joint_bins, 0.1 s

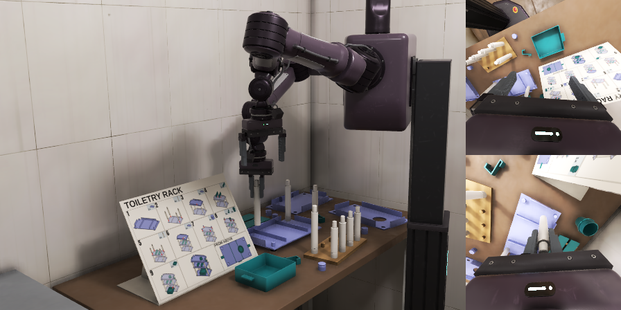R joints 90 9 -119 87 -61 1 -112, 446 -11 179, 0 1 -100, 98 19 0, 21. L joints 122 55 -120 135 -75 11 122, 344 203 352, -1 0 -100, 71 71 -1, 110. Torso joints 873. Base. Camera -183 1642 685, 39 -90 -20, -92 -39 -3

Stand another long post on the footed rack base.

125 123 126 114 130 132 121 1 128 128 128 128 128 128 128 255 128 128 128 128
